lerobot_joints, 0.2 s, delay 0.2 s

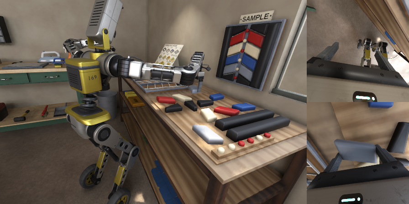R joints 79 61 -64 80 -99 105 46, 482 -417 77, 1 0 -100, -50 -87 0, 99. L joints 146 75 -122 128 -66 100 -129, 302 296 158, 0 0 -100, 0 -100 0, 110. Torso joints 333. Base. Camera -452 -774 364, 73 56 -39, 61 -79 3
{"right_j1.pos": 78.8, "right_j2.pos": 61.3, "right_j3.pos": -63.9, "right_j4.pos": 79.6, "right_j5.pos": -98.6, "right_j6.pos": 104.7, "right_j7.pos": 45.8, "right_grip.pos": 90, "left_j1.pos": 146.0, "left_j2.pos": 74.8, "left_j3.pos": -121.8, "left_j4.pos": 128.0, "left_j5.pos": -65.5, "left_j6.pos": 99.8, "left_j7.pos": -128.7, "left_grip.pos": 100, "t1.pos": 333.0, "forward.pos": 0.0, "left.pos": 0.0, "turn_left.pos": 0.0}

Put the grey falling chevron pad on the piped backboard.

{"right_j1.pos": 80.3, "right_j2.pos": 56.3, "right_j3.pos": -65.3, "right_j4.pos": 91.1, "right_j5.pos": -94.6, "right_j6.pos": 105.5, "right_j7.pos": 62.9, "right_grip.pos": 81, "left_j1.pos": 146.2, "left_j2.pos": 74.7, "left_j3.pos": -121.7, "left_j4.pos": 127.8, "left_j5.pos": -65.3, "left_j6.pos": 100.0, "left_j7.pos": -128.7, "left_grip.pos": 100, "t1.pos": 331.4, "forward.pos": -0.2, "left.pos": 0.0, "turn_left.pos": 0.0}
